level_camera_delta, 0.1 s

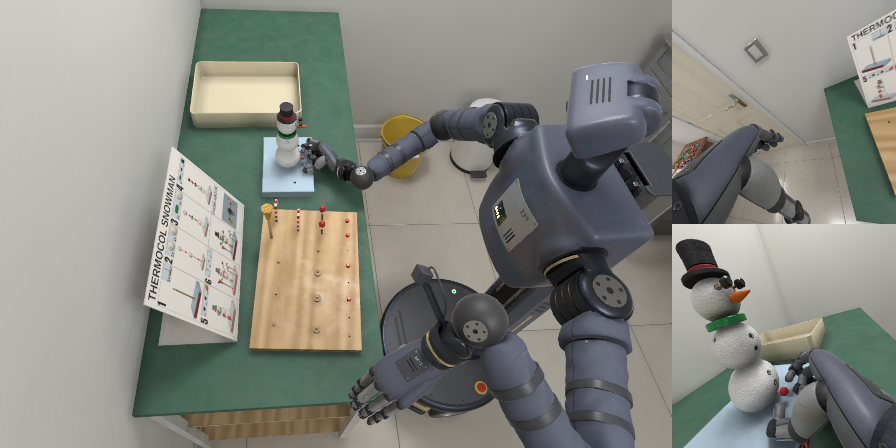R -37 1048 923, -90 44 4, -10 -29 95, 20, tips 18 21 106, 17 69 108, 6 43 74, -10 40 66, -22 39 59. L 139 741 169, 0 100 0, 88 0 48, 96, tips 15 12 123, 21 -106 124, 4 -106 125, -13 -107 122, -28 -104 102. Base. Camera 1090, 6 84 54, 100 -7 0

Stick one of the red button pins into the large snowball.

R525502500501500500501t496500500i500500500m500500499r500500500l500500499 L500500500 B500500500
